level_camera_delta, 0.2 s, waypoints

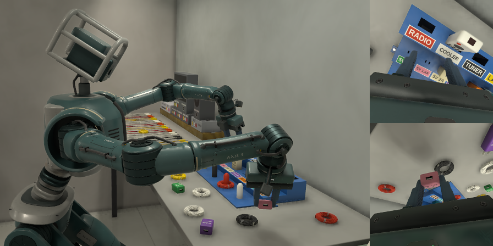R 218 382 900, 4 90 44, -100 0 8, 33. L 210 354 1423, 29 94 20, 58 -1 -82, 60. Base. Camera 463, 0 19 98, 100 -2 0

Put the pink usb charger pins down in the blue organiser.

R503491521489485500490 L486503513491489513500
